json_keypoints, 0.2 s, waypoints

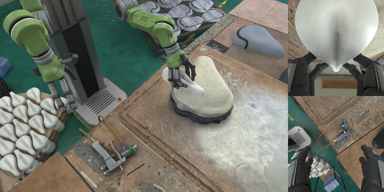R 543 -350 339, 21 5 -98, 84 -53 15, 126, tips 18 -74 147, 18 74 147, -18 74 147, -18 -74 147. L 766 67 212, 58 -1 -81, 1 100 0, 64, tips 18 41 147, 18 -39 146, -18 -25 145, -18 26 145. Camera 1037 -480 931, -40 41 -82, 72 69 -1
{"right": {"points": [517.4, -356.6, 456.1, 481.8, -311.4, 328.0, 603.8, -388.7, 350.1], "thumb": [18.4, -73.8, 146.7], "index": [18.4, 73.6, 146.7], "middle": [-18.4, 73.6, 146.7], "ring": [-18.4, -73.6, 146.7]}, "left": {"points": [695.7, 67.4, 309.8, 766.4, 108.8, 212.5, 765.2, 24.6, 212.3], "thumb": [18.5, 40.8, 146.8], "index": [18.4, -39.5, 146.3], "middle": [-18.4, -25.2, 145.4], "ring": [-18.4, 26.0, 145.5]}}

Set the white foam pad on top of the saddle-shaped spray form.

{"right": {"points": [517.6, -356.6, 455.9, 482.1, -311.5, 327.7, 604.1, -388.8, 350.0]}, "left": {"points": [712.6, 113.9, 322.9, 783.0, 148.3, 225.7, 782.2, 78.8, 225.3], "thumb": [18.4, 37.1, 146.5], "index": [18.4, -32.6, 145.7], "middle": [-18.4, -16.6, 142.6], "ring": [-18.4, 17.5, 143.5]}}
